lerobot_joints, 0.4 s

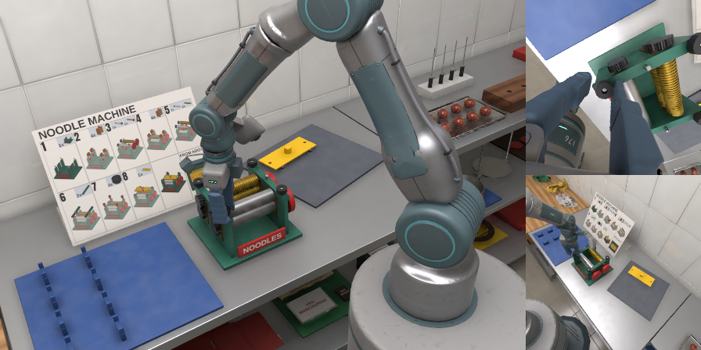R joints -16 23 117 -7 38 166, 491 113 146, 5 -6 -100, 57 -82 8, 34. Torso joints 233. Base. Camera -326 705 928, 62 -54 -57, -68 -73 -5
{"j1.pos": -16.0, "j2.pos": 22.8, "j3.pos": 117.5, "j4.pos": -6.9, "j5.pos": 38.0, "j6.pos": 166.3, "grip.pos": 38, "t1.pos": 232.7, "forward.pos": 0.0, "left.pos": 0.0, "turn_left.pos": 0.0}

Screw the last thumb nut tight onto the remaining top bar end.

{"j1.pos": -15.5, "j2.pos": 22.4, "j3.pos": 118.3, "j4.pos": -3.8, "j5.pos": 34.5, "j6.pos": 122.2, "grip.pos": 38, "t1.pos": 232.6, "forward.pos": 0.0, "left.pos": 0.1, "turn_left.pos": 0.0}
